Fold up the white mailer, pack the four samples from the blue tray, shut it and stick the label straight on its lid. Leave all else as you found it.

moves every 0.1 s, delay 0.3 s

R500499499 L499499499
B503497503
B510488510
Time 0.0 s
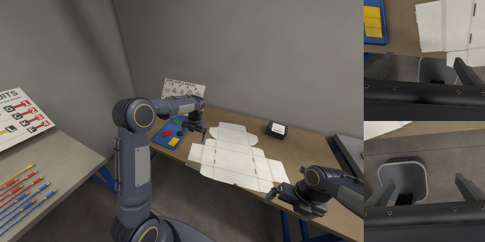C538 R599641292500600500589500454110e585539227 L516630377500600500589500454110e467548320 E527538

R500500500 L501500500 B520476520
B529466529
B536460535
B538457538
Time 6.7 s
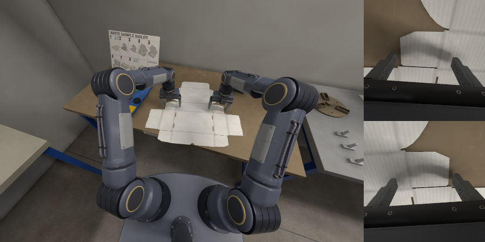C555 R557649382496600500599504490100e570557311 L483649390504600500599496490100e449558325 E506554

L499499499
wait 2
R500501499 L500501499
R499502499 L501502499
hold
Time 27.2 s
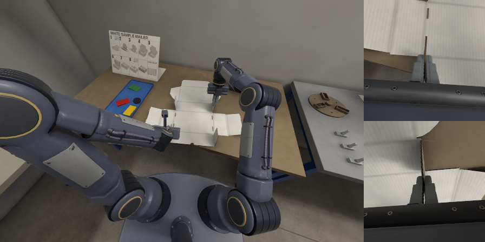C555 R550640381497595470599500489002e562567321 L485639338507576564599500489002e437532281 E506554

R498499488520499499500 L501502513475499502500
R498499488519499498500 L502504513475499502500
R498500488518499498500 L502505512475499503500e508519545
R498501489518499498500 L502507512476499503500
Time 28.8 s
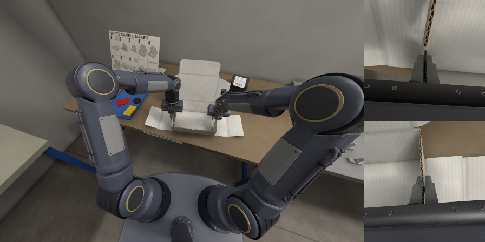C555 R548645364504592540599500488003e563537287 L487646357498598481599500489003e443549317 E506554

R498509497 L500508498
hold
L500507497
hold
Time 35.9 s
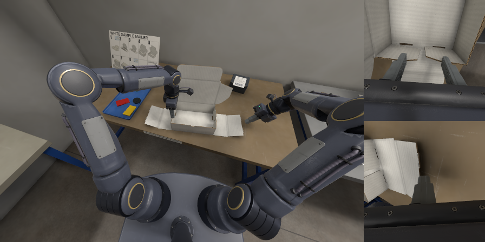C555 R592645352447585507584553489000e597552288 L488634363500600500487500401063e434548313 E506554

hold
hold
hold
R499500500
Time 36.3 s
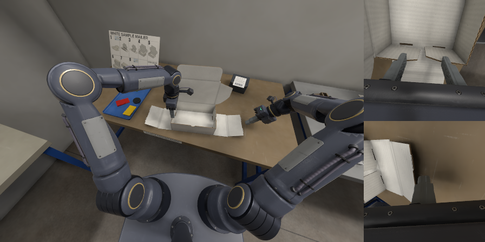C555 R593646352446584507583554489000e598553288 L488634363500600500487500401063e434548313 E506554

hold
R499499500
hold
R499499500
R499505499500501500500
R498514498500502501500
R494516499
R488508501500501501500
R484500501501500503500
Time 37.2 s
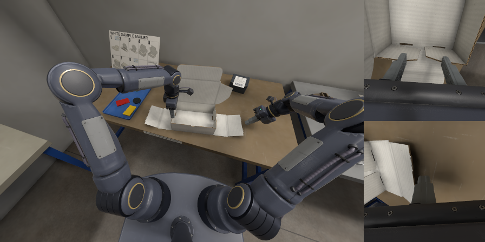C555 R593648352446584508583554489000e598553289 L488634363500600500487500401063e434548313 E506554

R485496501501500506500
R488491501501500509514
R490484501501500510510
R489479501502500509532
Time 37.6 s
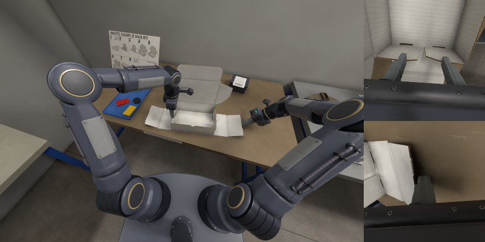C555 R588651353443582509581558488000e599555290 L488634363500600500487500401063e434548313 E506554

R486479502502500508500
R480480502501500507540
R474479503501500507540
R467479504501500507540
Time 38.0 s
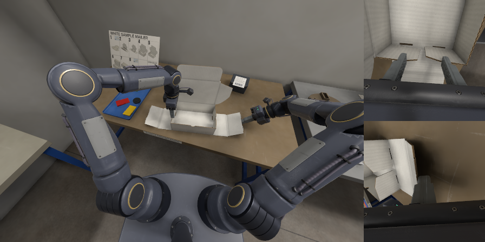C555 R584644353433573510573568489006e600555289 L488634363500600500487500401063e434548313 E506554

R461481505501500506536
R457485506500500504523
R455491506
R456497506500500500496
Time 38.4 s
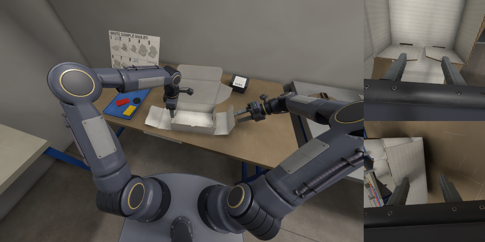C555 R573636355426566511565575490062e599553287 L488634363500600500487500401063e434548313 E506554

R459501505500500498500
R464503504500500495482
R469503503501499492500
R477502502502499488500
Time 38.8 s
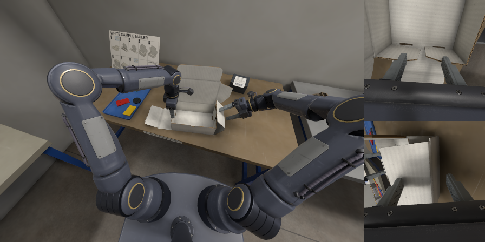C555 R557633357424564511563577490078e594550287 L488634363500600500487500401063e434548313 E506554

R487502500503500484500
R495503499504501482489
R500506498506502481500
R501508498507502480489
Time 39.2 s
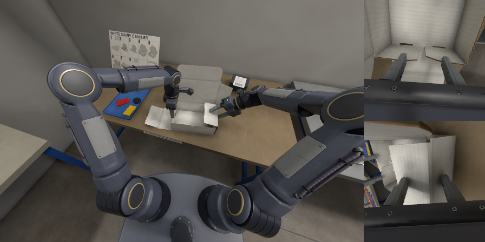C555 R543634359434574512574567492060e588547288 L488634363500600500487500401063e434548313 E506554

R502510498507503480500
R501510499506503480497
R501511499506504480500
R499511500506505481500
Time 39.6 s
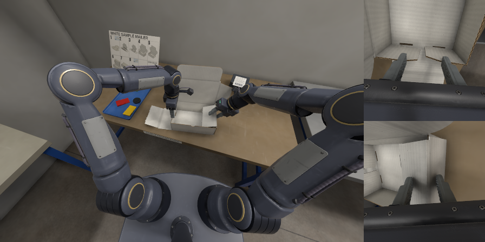C555 R544636359455587520588547494041e581541284 L488634363500600500487500401063e434548313 E506554

R499511500507505482500
R500511500506505483500
R501512500506505484500
R504510500505504488490
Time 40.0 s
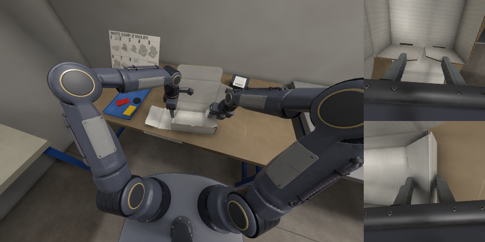C555 R544640359482594530597522491039e570536282 L488634363500600500487500401063e434548313 E506554

R507506499503502494461
R509503498502501498500
R508502498502500500500
R508501498
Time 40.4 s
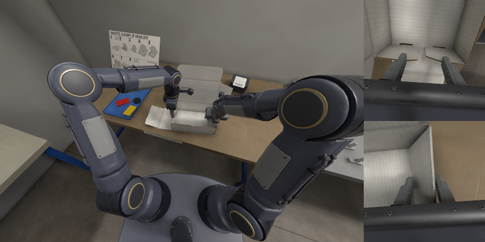C555 R544645359504592539599501486039e555535283 L488634363500600500487500401063e435548313 E506554

R505500499501501499500
hold
hold
R500499499500500500500
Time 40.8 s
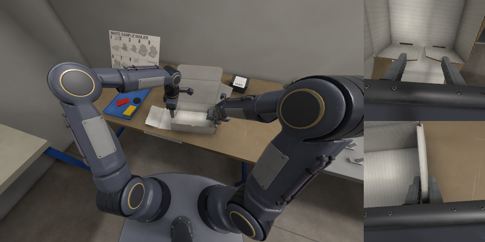C555 R547646359506591542599501486011e554534283 L488634363500600500487500401063e435548313 E506554

hold
hold
hold
hold
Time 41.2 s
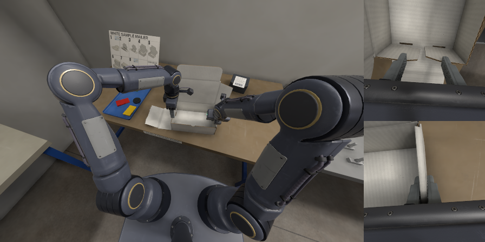C555 R547646359506591542599500485009e553534283 L488634363500600500487500401063e435548313 E506554

hold
hold
hold
hold
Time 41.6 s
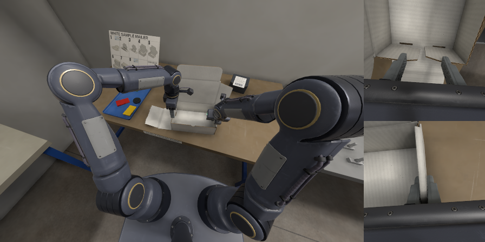C555 R547646359507591542599499485009e553534283 L488634363500600500487500401063e435548313 E506554

R500502500500501499504
R501505499499502497500
R502507499499503495500
R503509499499504492500
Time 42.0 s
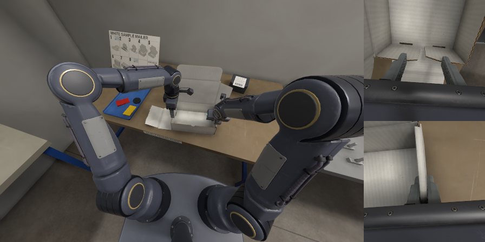C555 R547646359507591542599499485008e553534283 L488634363500600500487500401063e435548313 E506554

R504512499498505491504
R504515499498505491504
R504518499498504491504
R503518499499503493504
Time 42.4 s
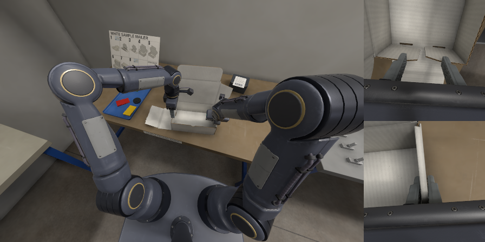C555 R548647359512590542598495483012e549535284 L488634364500600500487501401063e435548313 E506554

R503519499499503495504
R503521499
R502520499500503496504
R502519500501502496500
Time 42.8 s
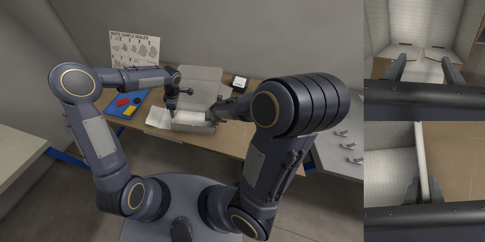C554 R548649359517590540598490482017e543536286 L488634364500600500487500401064e435548314 E506554

hold
hold
R501514501503500499500 L497493499498497500500
R499512501503499504500 L492480499497492499460
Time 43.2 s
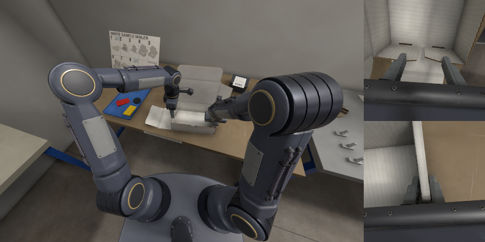C554 R548650359518591538598489481017e543537288 L488634364500600500487500401064e435548314 E506554

R498509501504497506500 L480479503495477496460
R498506502505495507500 L468490505492461494460
R499506501504496505504 L461501507490454492500
R502506501 L461504507489452492460
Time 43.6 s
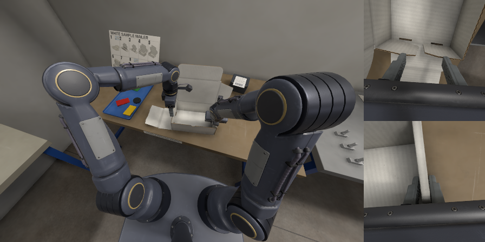C555 R548650358513592538598494481016e546536287 L486629363502600498496498400065e434547312 E506554

R502506500503499500504 L460506508489451492463
L460506509489451492500
R502507500503499500504 L460509509490454491500
L459513510490457490500
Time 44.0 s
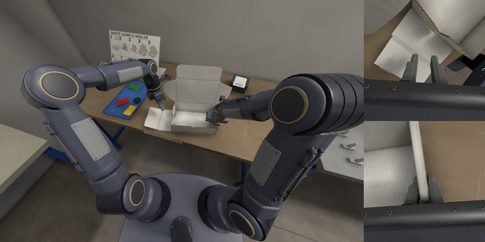C555 R547650358506592539599500484013e553536286 L470629366518598489558480421015e427546307 E506554

R503507500503499499504 L464521510491469489500
L471527509494482488500
L477530507496492488500
L481528506498498489500
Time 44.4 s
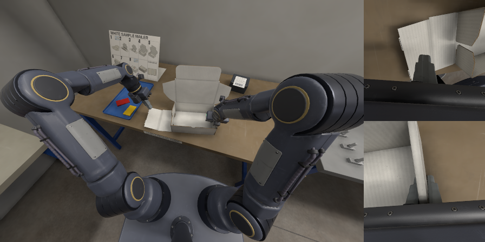C555 R547650358506592540599501485011e553536286 L452634371538592492589461476000e419548304 E506554

L490518503
L497506501500500498500
hold
hold
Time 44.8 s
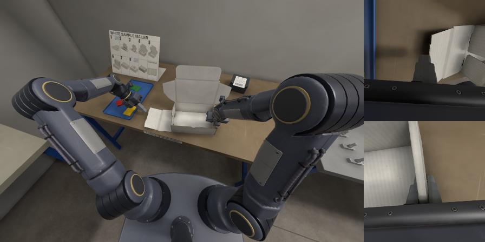C555 R547650358506592540599500485010e553536286 L443646374553584492583446488000e411557310 E506554

hold
hold
L502499499
hold
L502499500
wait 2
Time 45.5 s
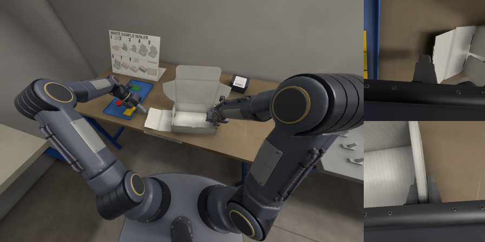C555 R547650358505591540599500486010e553536286 L443646374554584492583445488000e410558311 E506554

hold
L499504494500499500500
L498509489500498500500
L497511486500497500500
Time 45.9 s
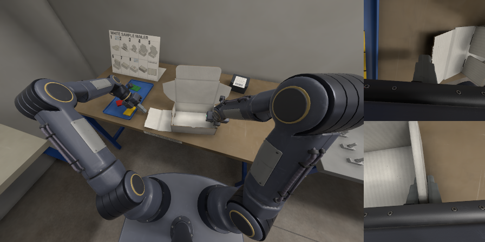C555 R547650358505591540599500486010e553536286 L443646374554584492583445488000e410558311 E506554

L498511487500497500500
L505506491500498499500
L513501496500499498500
L516497498500500495500
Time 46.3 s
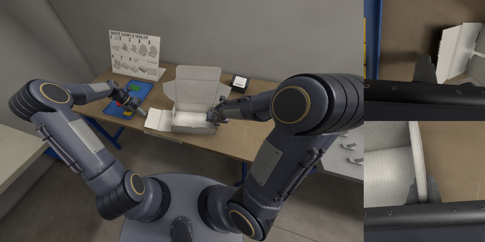C555 R547650358505591540599500486010e553536286 L442650371554584493583445491000e409558309 E506554

L515494498499500492514
L511487498499500491510
L510481499500500491532
L513479498500500492500
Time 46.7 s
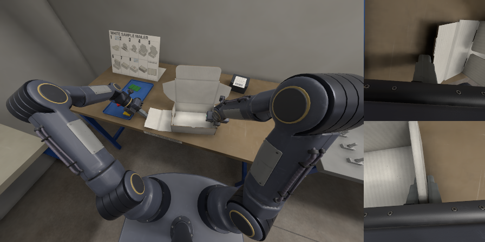C555 R547650358505591540599500486010e553536286 L446651368559581494580441492000e408557308 E506554

L516480498499500492540
L523480497499500492540
L529479497499500493540e500497497
L536481496499500494540
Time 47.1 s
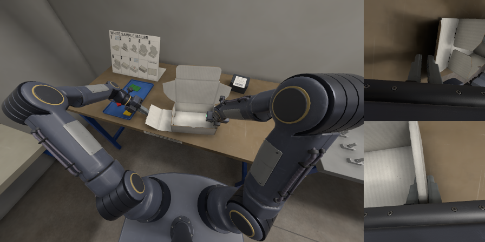C555 R547650358505591540599500486010e553536286 L451643368568573494572431493010e407557307 E506554

L541483495500500495539
L545488495
L545493495500500499506
L542499495500501501500
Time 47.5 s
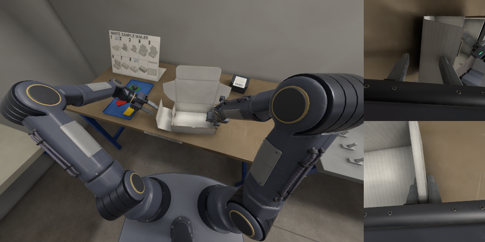C555 R547650359506591540599500486010e553536286 L464635367575565493565424494061e407556306 E506554

L539503495500501503482
L533504496502500506500
L529503496503500510500
L518501497506500514500
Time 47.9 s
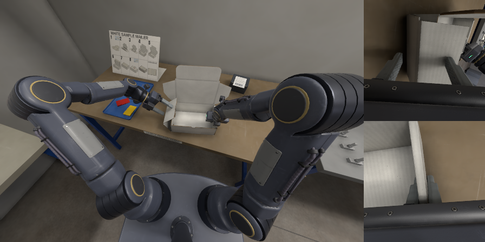C555 R547650359506591540599500486010e553536286 L482633365576565493564424494070e412554307 E506554

L509502497508500516489
L501504498510499517500
L500507498510498517488
L498510499511497518500
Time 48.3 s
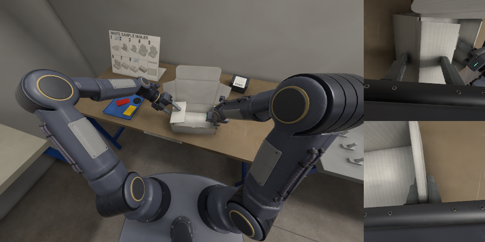C555 R547650358506591540599500486010e553536286 L491634364567574496574433491061e420550308 E506554

L499510499511497517497
L500511499511497517500
L500510499511496517500
L501510500511495517500
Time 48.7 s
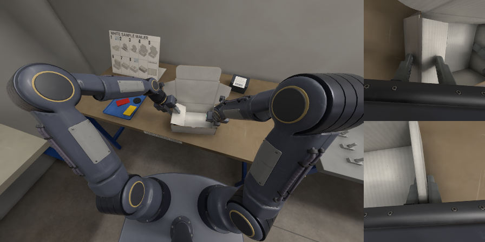C555 R547650359506591540599500486010e553536286 L491637364543590512590459484040e428543303 E506554

L500510500511495516500
L500512500510495515500
L498511500509495513490
L495508501506496508461
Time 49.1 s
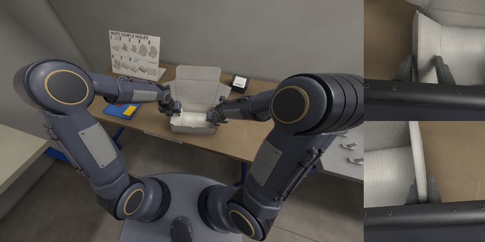C555 R547650359505591540599500486010e553536286 L491641364520594529598484486040e440538299 E506554

L492504501503498503500
L490502501502499501500
L494501500502500500500
L498501500
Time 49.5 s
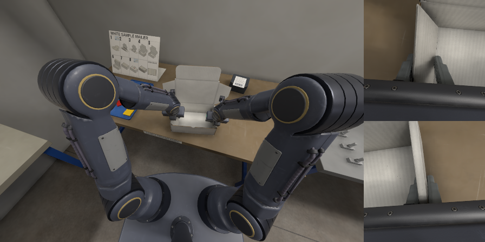C555 R547650359505591540599500486010e552536286 L490645364504592540600500490031e454536296 E506554

L499500500501500500500
hold
hold
hold
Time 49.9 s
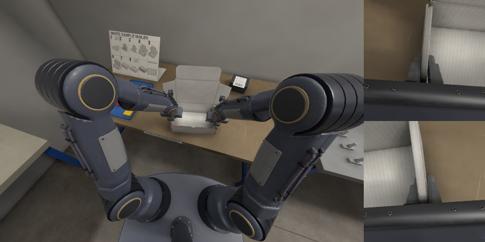C555 R547650359506591540599500486010e553536286 L487646364504591542600500490010e455535296 E506554

hold
L500500500
hold
hold
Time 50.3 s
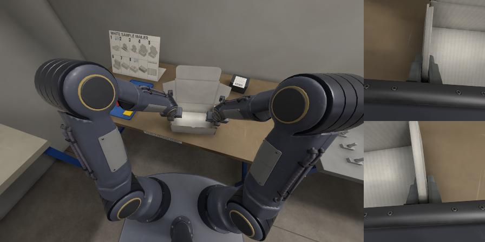C555 R547650359506591540599500486010e553536286 L487646364504591542600500490009e455535295 E506554

hold
L500500500
L500501500500500500504
L499503500500499502500
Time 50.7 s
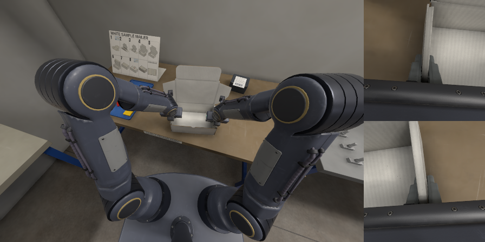C555 R547650359506591540599500486010e553536286 L487646365504591542600500490009e455535295 E506554

L498506500500498504500
L497509500500497506500
L496512500501496508500
L496514500500495509504
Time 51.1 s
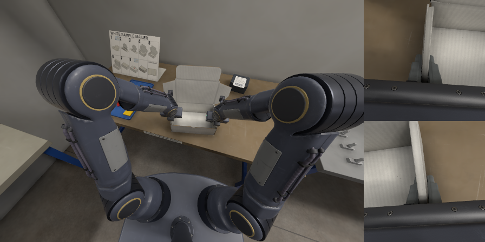C555 R547650359506591540599500486010e553536286 L487646365504591542600500490008e455535296 E506554

L495516500500495510504
L496518500500495509504
L496519500501496507504
L497519500501497505504
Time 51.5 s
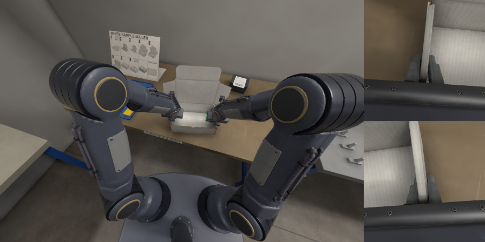C555 R547650359506591540599500486010e553536287 L487647365497590543600507493014e460536296 E506554

R502507500 L497520499501497505504
L497520500501497504504
L498519500
hold
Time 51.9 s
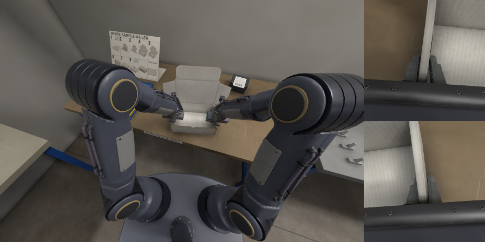C554 R547650359505591540599500486010e553536287 L486650365492590542599511495018e465537297 E506554

hold
R502506500502501499520 L499513501502500499515
R502504500 L501508500502502495513
R502503500 L501504501503503493500
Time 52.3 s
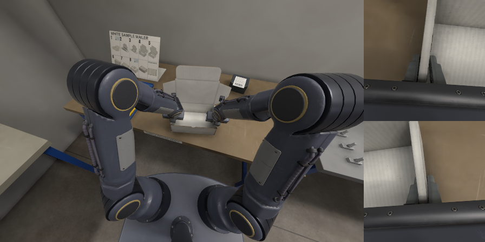C554 R547650359506591540599500486010e553536287 L486651365492591541599511495017e464538298 E506554

R502501500 L501500501503503494500
R502491499 L499491501503502496500
R501478499500500500500 L498479501502501498500
R500462498494500501500 L499463499496500500500
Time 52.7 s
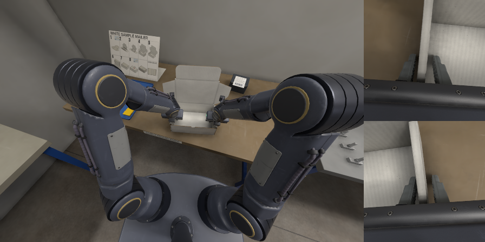C555 R547650359506591540599500486027e552536286 L487650364500592540600503492030e458537298 E506554

R503453495488499501520 L497454496489501501520
R514453486486496501500 L487453491485505502500
R527462475487492500500 L474458486485511503500
R540475466489489500500 L459469481486517504500
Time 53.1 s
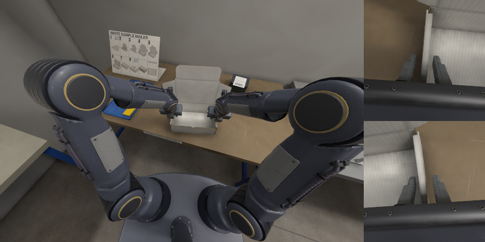C555 R547639358506593535599500485030e557534280 L487639364503593536600500491030e451535295 E506554

R548486461491487499500 L448480478488521504500
R552492459493486499500 L443486477489522504500
R551493459493485499500 L443487477490522504500
R551493459493485499500 L450489480491519503500
